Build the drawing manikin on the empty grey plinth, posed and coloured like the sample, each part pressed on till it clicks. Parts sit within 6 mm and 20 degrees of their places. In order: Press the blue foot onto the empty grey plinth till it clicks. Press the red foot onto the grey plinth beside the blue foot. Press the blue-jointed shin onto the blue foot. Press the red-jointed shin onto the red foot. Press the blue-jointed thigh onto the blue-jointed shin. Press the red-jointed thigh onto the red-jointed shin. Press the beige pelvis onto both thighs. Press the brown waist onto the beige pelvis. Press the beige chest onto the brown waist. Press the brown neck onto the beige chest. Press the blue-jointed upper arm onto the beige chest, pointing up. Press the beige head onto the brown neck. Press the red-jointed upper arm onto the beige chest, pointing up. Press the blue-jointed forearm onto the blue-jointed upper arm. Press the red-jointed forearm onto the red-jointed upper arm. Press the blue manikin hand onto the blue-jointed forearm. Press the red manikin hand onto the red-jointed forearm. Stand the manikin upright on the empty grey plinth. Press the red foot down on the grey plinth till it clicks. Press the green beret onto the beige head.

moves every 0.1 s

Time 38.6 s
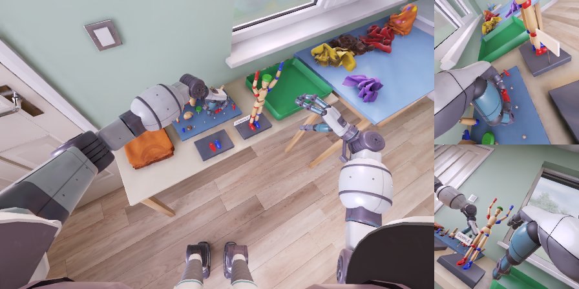C562 R595649363435550557462414533119t521486652i530630654m506630654e602647223 L504686397500600500421500439021t524471633i525413635m509446582e409616301

L494496475500481500500
L495497476500481500500
L495498477500480500500
L496499476500481500500
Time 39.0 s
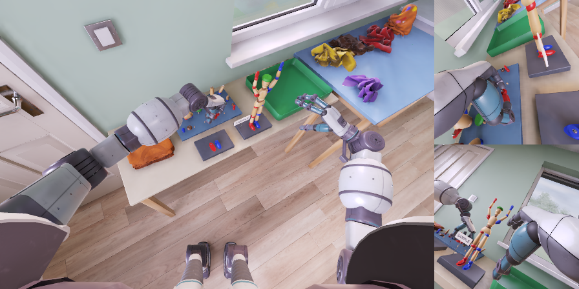C562 R595649362435550557462414533119t521486652i530630654m506630654e602647223 L502685387500600500440500420021t524471633i525413635m509446582e403623290

L496499476500481500500
L495499475500481501500
L495500475500480501500e502517475
L495500474500480501500
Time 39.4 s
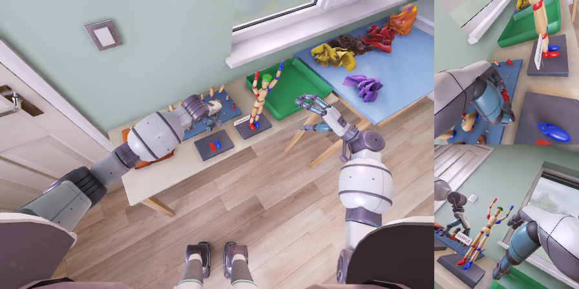C562 R595649362435550557462414533119t521486652i530630654m506630654e602647223 L500684377501600500465500406021t524471633i525413635m509446582e403630279

L495500474500481501500
L495500474499481501500
L495499475499481501500
L496500475500481501500
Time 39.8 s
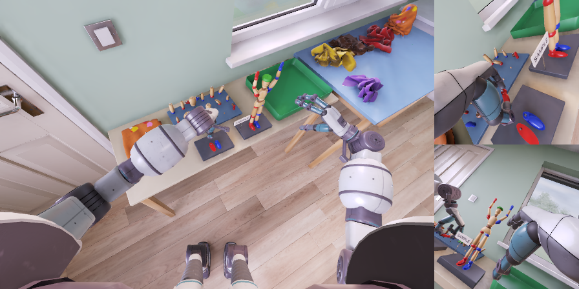C562 R595649362435550557462414533119t521486652i530630654m506630654e602647223 L498684368501600500488500401021t524471633i525413635m509446582e405637268

L495500475500480501500
L496500474499480501500e514514479
L496500475499481501500e515512481
L496500476499481502500e516512481
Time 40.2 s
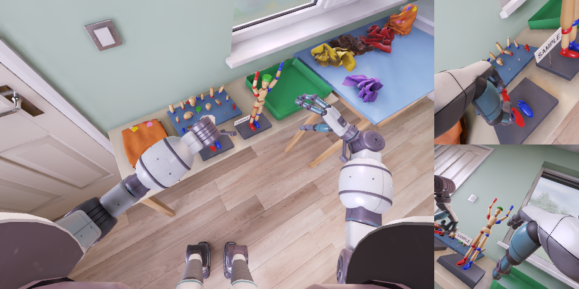C562 R595649363435550557462414533119t521486652i530630654m506630654e602647223 L495684357501600500519500402021t524471633i525413635m509446582e410643259

L496502476499481502500t501497499i500503500m500499499e518513481
L496502476499481501500e518512482
L497505480499484501500
L498505486499489501500
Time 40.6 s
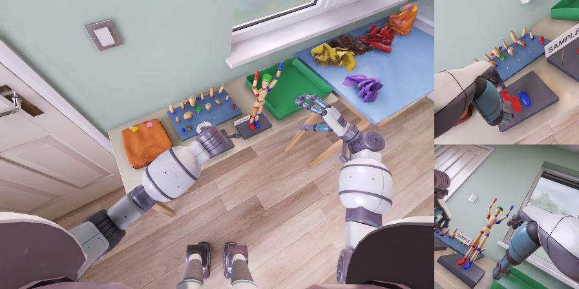C562 R595649363435550557462414533119t521486652i530630654m506630654e602647223 L493684348501600500542500409022t525471633i525413635m509445581e416647251

L500505492499495502500
hold
hold
hold
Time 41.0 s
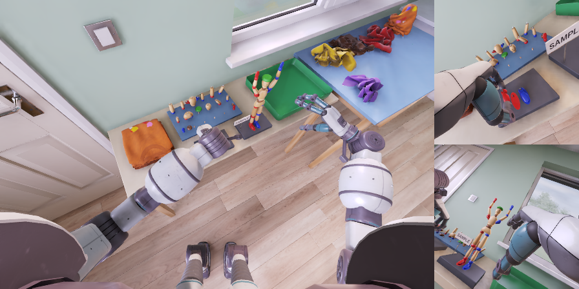C562 R595649362435550557462414533119t521486652i530630654m506630654e602647223 L493685347500600500545500411022t525471633i525413635m509445581e418648249

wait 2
L501501500
L503501500
L505501499
L505501499499500500500
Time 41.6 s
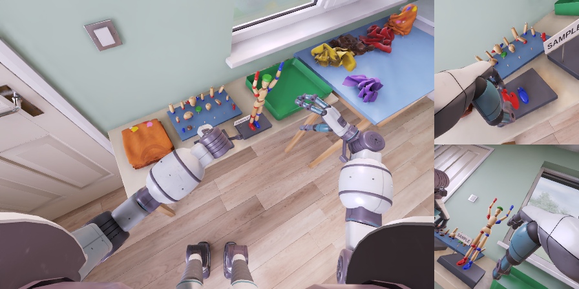C562 R595649362435550557462414533119t521486652i530630654m506630654e602647223 L494685347500600500545500410022t525471633i525413635m509445581e419648249

L505502499
L505502500
L505503499
L505503500499501501500
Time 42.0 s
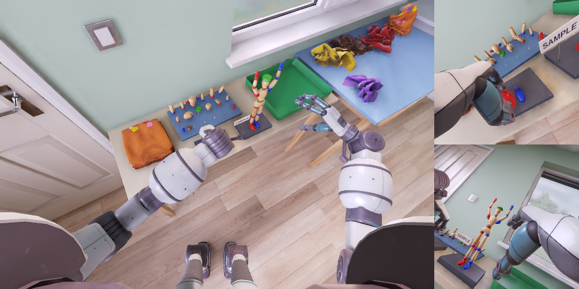C562 R595649362435550557462414533119t521486652i530630654m506630654e602647223 L496686346500600499545499410022t525471633i525413635m509445581e420649250

L504504500
L503504500
L501504499
L500503500
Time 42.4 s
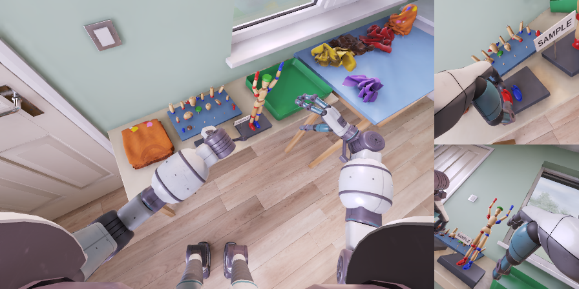C562 R595649362435550557462414533119t521486652i530630654m506630654e602647223 L498688346499600498544498410022t525471633i525413635m509445581e422649250

L499502500
L499503500
L500503500
L500503500
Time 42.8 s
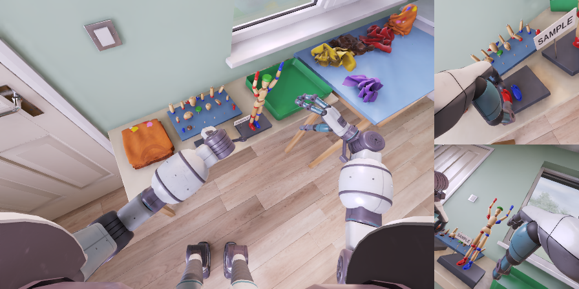C562 R595649362435550557462414533119t521486652i530630654m506630654e602647223 L497689346499600498544498410022t525471633i525413635m509445581e422649250

L500504500
L500505500
L500505500
L500504500
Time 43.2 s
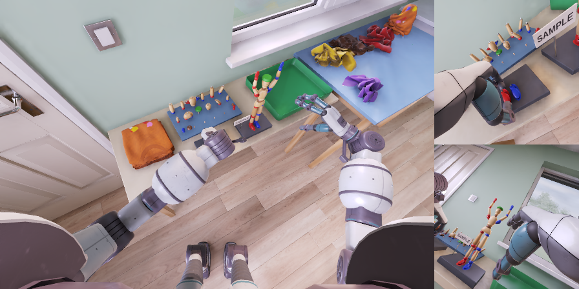C562 R595649362435550557462414533119t521486652i530630654m506630654e602647223 L498691346499600498544499410022t525471633i525413635m509445581e422649249

hold
hold
L500500500
hold
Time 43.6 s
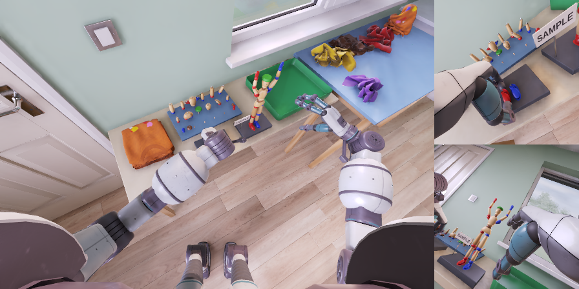C562 R595649362435550557462414533119t521486652i530630654m506630654e602647223 L497691346499600498544499410022t525471633i525413635m509445581e422649249

hold
hold
Lt500497499
Lt500499500i500501500
Lt500501500i500499500
